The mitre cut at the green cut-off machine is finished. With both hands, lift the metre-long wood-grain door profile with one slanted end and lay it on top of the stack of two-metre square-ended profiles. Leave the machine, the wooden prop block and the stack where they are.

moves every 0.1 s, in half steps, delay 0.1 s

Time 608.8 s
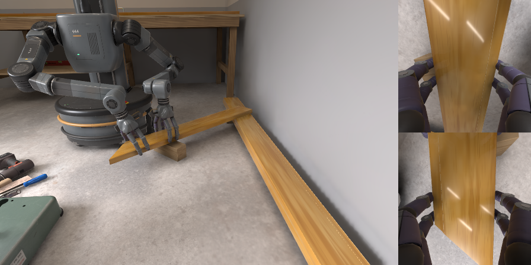C524 R422631504523596519564500423122t522428677i522569677m478569677r478430676e302544510 L455629532501600499437501577121t522571677i522430677m478430676r478569676e458551640

R568500554499486498500 L555494568504486499500e405526548
R568500552499486496500 L555494566504486499500e389540534
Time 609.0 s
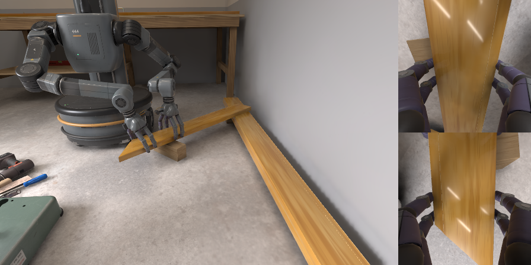C524 R429631510521596520567501426122t522428677i522569677m478569677r478430676e310544512 L461629539501600499433501574121t522571677i522430677m478430676r478569676e452550647

R562500548499486496500 L549496559504486499500e397540517
R554500539499488498500 L542496551502488499500e426526509
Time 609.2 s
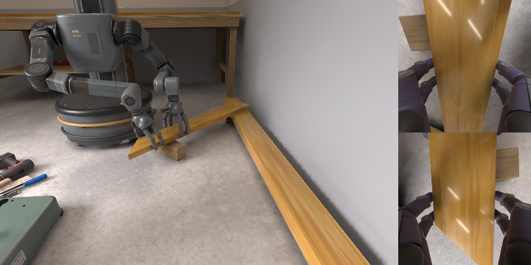C524 R437630516521596521571501430122t522428677i522569677m478569677r478431676e318544514 L467629547501600499429501570121t522571677i522430677m478430676r478569676e439554651

R542500532499492496500 L533496539504492499500e463510510
R529500523499494496500 L524496529504494499500e487498507
